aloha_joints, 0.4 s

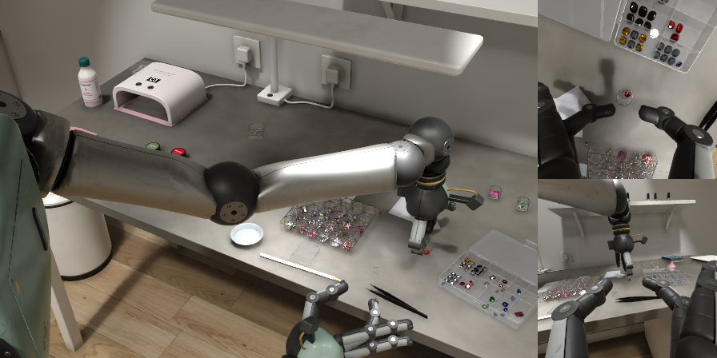R joints 26 20 -83 93 46 -2 119, 554 112 91, 81 56 18, 58 -82 -1, 40, tips 0 -30 145, 23 99 133, 0 28 146, -23 99 133. L joints 57 -1 -2 39 31 -93 18, 751 260 34, 7 0 -100, -67 -74 -5, 28, tips 0 23 129, 23 -101 130, 0 -22 131, -23 -102 129. Torso joints 654. Camera 283 -529 860, 17 78 -60, 97 -24 -4
[1.002, -0.012, -0.036, 0.689, 0.546, -1.619, 0.316, 0.22, 0.000, 0.023, 0.129, 0.023, -0.101, 0.130, 0.000, -0.022, 0.131, -0.023, -0.102, 0.129, 0.454, 0.341, -1.446, 1.626, 0.809, -0.029, 2.078, 0.32, 0.000, -0.030, 0.145, 0.023, 0.099, 0.133, 0.000, 0.028, 0.146, -0.023, 0.099, 0.133, 0.654]

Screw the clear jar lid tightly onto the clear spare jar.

[0.698, 0.086, -0.257, 1.231, 0.730, -1.905, 0.291, 0.29, 0.000, 0.028, 0.129, 0.023, -0.103, 0.128, 0.000, -0.026, 0.131, -0.023, -0.102, 0.129, 0.454, 0.341, -1.446, 1.625, 0.808, -0.029, 2.079, 0.32, 0.000, -0.030, 0.144, 0.023, 0.102, 0.129, 0.000, 0.028, 0.146, -0.023, 0.102, 0.129, 0.654]
